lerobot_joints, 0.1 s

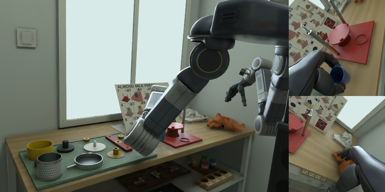R joints 36 27 -2 119 23 -113 -19, 416 -348 222, 0 0 -100, 100 0 0, 96, tips 15 -12 123, 21 106 124, 4 106 125, -13 107 122, -28 104 102. L joints 48 36 -79 101 34 -68 4, 478 82 83, 0 1 -100, -81 59 0, 40, tips 15 -18 124, 24 -73 125, 7 -73 125, -10 -41 57, -21 -40 52. Torso joints 573. Base. Camera -409 696 452, 85 -49 -18, -49 -87 6
{"right_j1.pos": 36.3, "right_j2.pos": 27.5, "right_j3.pos": -1.9, "right_j4.pos": 119.4, "right_j5.pos": 22.6, "right_j6.pos": -113.2, "right_j7.pos": -19.1, "right_grip.pos": 100, "right_thumb_x.pos": 15.0, "right_thumb_y.pos": -12.0, "right_thumb_z.pos": 123.1, "right_index_x.pos": 21.1, "right_index_y.pos": 105.6, "right_index_z.pos": 124.2, "right_middle_x.pos": 3.9, "right_middle_y.pos": 106.3, "right_middle_z.pos": 125.3, "right_ring_x.pos": -12.5, "right_ring_y.pos": 106.7, "right_ring_z.pos": 121.6, "right_little_x.pos": -28.2, "right_little_y.pos": 104.4, "right_little_z.pos": 102.2, "left_j1.pos": 48.0, "left_j2.pos": 36.0, "left_j3.pos": -79.4, "left_j4.pos": 100.8, "left_j5.pos": 34.1, "left_j6.pos": -68.1, "left_j7.pos": 3.7, "left_grip.pos": 42, "left_thumb_x.pos": 15.0, "left_thumb_y.pos": -17.6, "left_thumb_z.pos": 124.1, "left_index_x.pos": 23.6, "left_index_y.pos": -72.8, "left_index_z.pos": 125.5, "left_middle_x.pos": 6.6, "left_middle_y.pos": -72.9, "left_middle_z.pos": 125.4, "left_ring_x.pos": -9.8, "left_ring_y.pos": -40.9, "left_ring_z.pos": 57.2, "left_little_x.pos": -21.3, "left_little_y.pos": -40.1, "left_little_z.pos": 52.2, "t1.pos": 573.0, "forward.pos": 0.0, "left.pos": 0.0, "turn_left.pos": 0.0}

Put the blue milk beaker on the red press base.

{"right_j1.pos": 36.3, "right_j2.pos": 27.5, "right_j3.pos": -1.9, "right_j4.pos": 119.4, "right_j5.pos": 22.6, "right_j6.pos": -113.2, "right_j7.pos": -19.1, "right_grip.pos": 100, "right_thumb_x.pos": 14.9, "right_thumb_y.pos": -12.0, "right_thumb_z.pos": 123.1, "right_index_x.pos": 21.1, "right_index_y.pos": 105.6, "right_index_z.pos": 124.3, "right_middle_x.pos": 3.9, "right_middle_y.pos": 106.3, "right_middle_z.pos": 125.3, "right_ring_x.pos": -12.6, "right_ring_y.pos": 106.7, "right_ring_z.pos": 121.6, "right_little_x.pos": -28.2, "right_little_y.pos": 104.3, "right_little_z.pos": 102.2, "left_j1.pos": 36.4, "left_j2.pos": 39.8, "left_j3.pos": -75.5, "left_j4.pos": 97.2, "left_j5.pos": 36.3, "left_j6.pos": -67.9, "left_j7.pos": 5.3, "left_grip.pos": 27, "left_thumb_x.pos": 16.0, "left_thumb_y.pos": -31.6, "left_thumb_z.pos": 121.7, "left_index_x.pos": 22.8, "left_index_y.pos": -66.2, "left_index_z.pos": 124.2, "left_middle_x.pos": 6.5, "left_middle_y.pos": -66.8, "left_middle_z.pos": 123.4, "left_ring_x.pos": -9.9, "left_ring_y.pos": -41.1, "left_ring_z.pos": 56.9, "left_little_x.pos": -20.9, "left_little_y.pos": -40.1, "left_little_z.pos": 52.3, "t1.pos": 573.0, "forward.pos": -0.1, "left.pos": 0.1, "turn_left.pos": 0.0}
